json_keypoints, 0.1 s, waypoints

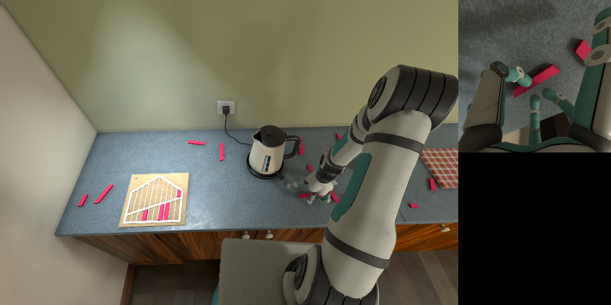R 448 -149 23, 0 -2 -100, -99 -13 0, 27, tips 0 -22 133, 112 -36 129, 13 18 133, -12 17 133, -113 -37 129. Base. Camera 16 190 905, 59 3 -81, 6 -100 0
{"arm": {"points": [448.2, -146.5, 143.0, 471.7, -145.5, 23.0, 424.9, -151.5, 23.0], "thumb": [0.0, -21.8, 132.9], "index": [112.4, -36.3, 129.2], "middle": [12.9, 17.5, 132.6], "ring": [-12.4, 17.3, 132.6], "little": [-113.2, -36.8, 128.8]}, "base": [0.0, 0.0, 0.000]}

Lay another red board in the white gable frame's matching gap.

{"arm": {"points": [449.1, -146.1, 132.9, 472.6, -145.1, 12.8, 425.8, -151.2, 12.9], "thumb": [0.0, -22.0, 132.9], "index": [112.6, -36.2, 129.1], "middle": [12.9, 17.6, 132.6], "ring": [-12.2, 17.0, 132.6], "little": [-112.2, -36.9, 130.5]}, "base": [-0.3, -0.6, 0.000]}
